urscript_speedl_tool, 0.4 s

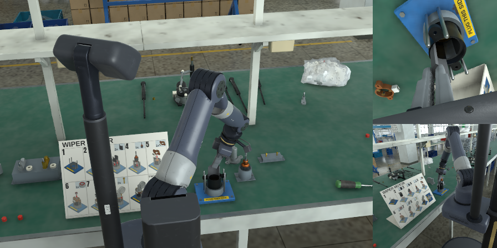R 94 1068 1417, -36 93 6, -10 2 -100, 5. Base. Camera 1200, -1 53 85, 100 2 0

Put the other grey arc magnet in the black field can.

speedl(in_tool([0.008, 0.001, 0.023, 0.00, 0.00, 0.00]), a=5)
rq_move(255)
set_base([0.000, 0.000, 0.000])
